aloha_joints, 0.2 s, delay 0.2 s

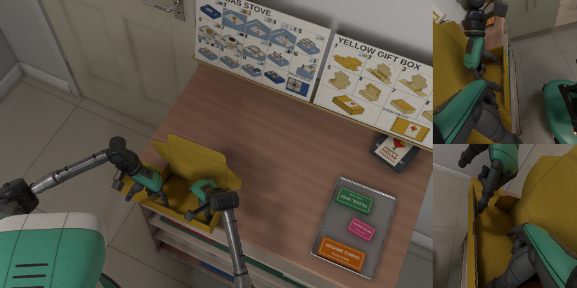R joints 38 33 -39 100 60 -70 -17, 489 -72 13, -8 4 -100, 55 84 -1, 69, tips 15 -9 123, 16 105 124, 6 44 75, -10 40 66, -22 39 60. L joints 44 34 -42 108 70 -89 -9, 408 65 66, -30 9 -95, -38 90 21, 73, tips 15 12 123, 15 -108 123, 6 -44 75, -10 -40 66, -22 -39 59. Torso joints 242. Base. Camera -6 -404 1437, 44 23 -87, 45 -89 -2
[0.769, 0.591, -0.728, 1.893, 1.228, -1.560, -0.163, 0.76, 0.015, 0.012, 0.123, 0.015, -0.108, 0.123, 0.006, -0.044, 0.075, -0.010, -0.040, 0.066, -0.022, -0.039, 0.059, 0.658, 0.570, -0.673, 1.751, 1.040, -1.225, -0.295, 0.72, 0.015, -0.009, 0.123, 0.016, 0.105, 0.124, 0.006, 0.044, 0.075, -0.010, 0.040, 0.066, -0.022, 0.039, 0.060, 0.242, 0.000, 0.000, 0.000]

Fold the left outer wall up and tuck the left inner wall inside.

[0.771, 0.589, -0.728, 1.889, 1.229, -1.562, -0.165, 0.72, 0.015, 0.012, 0.123, 0.016, -0.100, 0.125, 0.006, -0.043, 0.074, -0.010, -0.040, 0.065, -0.021, -0.038, 0.059, 0.662, 0.566, -0.688, 1.731, 1.035, -1.242, -0.300, 0.56, 0.014, -0.008, 0.123, 0.017, 0.091, 0.127, 0.006, 0.044, 0.075, -0.010, 0.040, 0.067, -0.021, 0.040, 0.060, 0.241, 0.000, 0.000, 0.000]
